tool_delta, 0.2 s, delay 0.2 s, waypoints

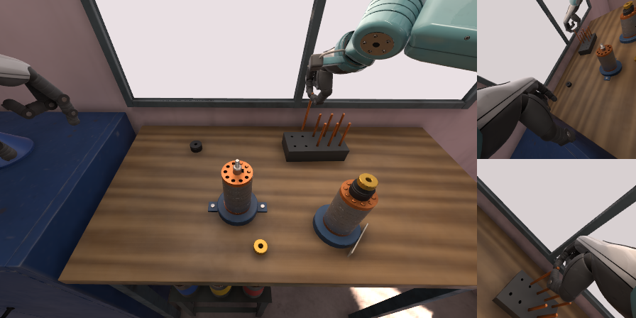R 175 258 446, -1 100 9, -9 -9 99, 0, tips 18 36 106, 19 53 108, 6 44 66. L -283 189 234, 0 100 0, -52 0 -86, 48, tips 15 -3 124, 15 -90 125, 6 -44 74. Base. Head 1 46. Camera 1266, 0 72 69, 100 0 0

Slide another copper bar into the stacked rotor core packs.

R536474469500500500500t501505497i501495498m500500498 L500500500500500500501t500501500i500500500m501500499 B499500500
